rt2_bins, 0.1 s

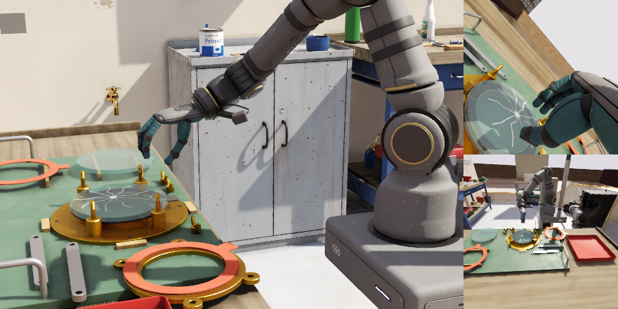R 433 -273 128, 40 0 -92, 91 1 40, 30, tips 13 18 105, 18 61 106, 3 61 105. Base. Camera 636 885 476, -27 -92 -29, -96 29 -1

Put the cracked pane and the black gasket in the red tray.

0 126 128 126 129 121 129 161 128 128 128 128 128 128 128 128 128 128 128 128
